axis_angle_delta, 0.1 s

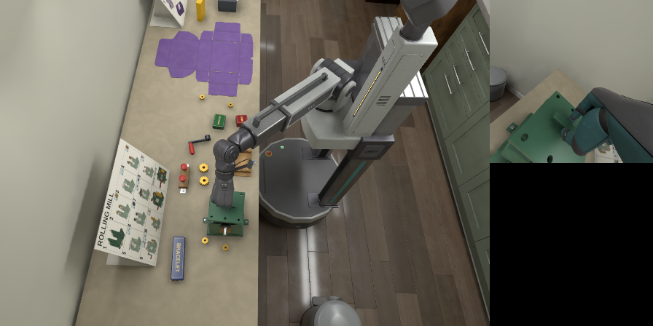R 494 520 206, 2 -1 -100, 6 100 0, 0, tips 17 35 121, 16 59 122, 7 33 70, -8 28 64, -17 31 56. Base. Camera 512 961 1370, -7 -47 -88, -100 3 6

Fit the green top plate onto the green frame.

position: 0.0 0.0 -0.3; rotation: 0.66 -0.31 0.69 0.3; thumb: 0.6 3.7 -2.2; index: 0.7 -3.5 -1.7; middle: 0.0 0.0 0.0; ring: 0.0 0.0 -0.1; little: 0.0 0.0 0.1
base: 0.0 0.0 0.0
